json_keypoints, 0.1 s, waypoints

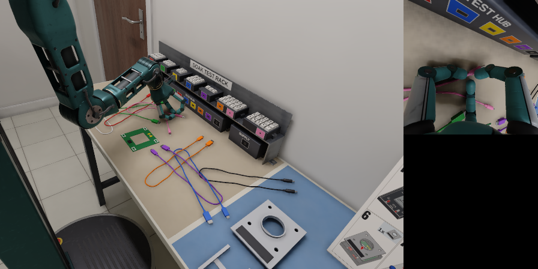R 473 78 6, 40 -36 -84, -28 -92 26, 16, tips 0 -16 136, 14 8 136, -13 8 136. Base. Camera -30 -603 554, 56 57 -60, 76 -64 9
{"arm": {"points": [425.3, 121.5, 107.4, 478.1, 94.5, 1.6, 468.0, 61.7, 10.9], "thumb": [0.0, -16.5, 136.2], "index": [14.2, 8.2, 136.0], "middle": [-13.3, 7.7, 136.0]}, "base": [0.0, 0.0, 0.000]}

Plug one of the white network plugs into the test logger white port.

{"arm": {"points": [425.7, 122.2, 107.5, 478.7, 95.9, 1.5, 468.1, 61.7, 11.2], "thumb": [0.0, -16.5, 136.1], "index": [14.3, 8.3, 135.9], "middle": [-14.3, 8.1, 136.3]}, "base": [-0.2, 0.0, 0.000]}
